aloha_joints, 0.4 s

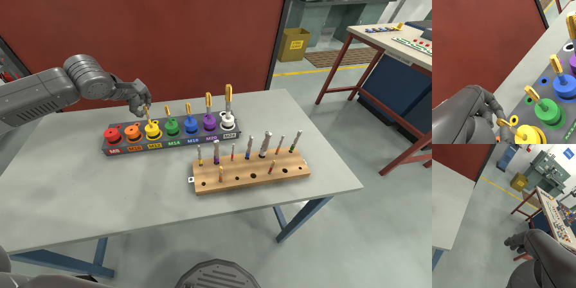R joints -39 87 91 102 92 -102 10, 325 -509 354, 0 0 -100, 100 0 0, 96, tips 15 -12 123, 21 106 124, 4 106 125, -13 107 122, -28 104 102. L joints 93 71 -88 109 64 -60 45, 517 338 147, 8 -1 -100, -100 0 -8, 1, tips 18 -35 106, 19 -57 108, 7 -45 63, -10 -43 57, -22 -41 51. Torso joints 288. Base. Head 11 46. Camera 89 13 526, 65 13 -75, 18 -98 -1
[1.629, 1.237, -1.539, 1.895, 1.116, -1.052, 0.779, 0.01, 0.018, -0.035, 0.106, 0.019, -0.057, 0.108, 0.007, -0.045, 0.063, -0.010, -0.043, 0.057, -0.022, -0.041, 0.051, -0.681, 1.523, 1.586, 1.780, 1.606, -1.780, 0.166, 1.00, 0.015, -0.012, 0.123, 0.021, 0.106, 0.124, 0.004, 0.106, 0.125, -0.013, 0.107, 0.122, -0.028, 0.104, 0.102, 0.288, 0.000, 0.000, 0.000, 0.183, 0.806]

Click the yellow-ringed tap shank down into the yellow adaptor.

[1.589, 1.241, -1.557, 1.897, 1.082, -1.019, 0.798, 0.00, 0.022, -0.063, 0.086, 0.026, -0.031, 0.086, 0.007, -0.044, 0.063, -0.010, -0.043, 0.055, -0.021, -0.041, 0.052, -0.682, 1.528, 1.585, 1.778, 1.606, -1.779, 0.168, 1.00, 0.015, -0.012, 0.123, 0.021, 0.106, 0.124, 0.004, 0.106, 0.125, -0.013, 0.107, 0.122, -0.028, 0.104, 0.102, 0.287, 0.000, 0.000, 0.000, 0.184, 0.806]
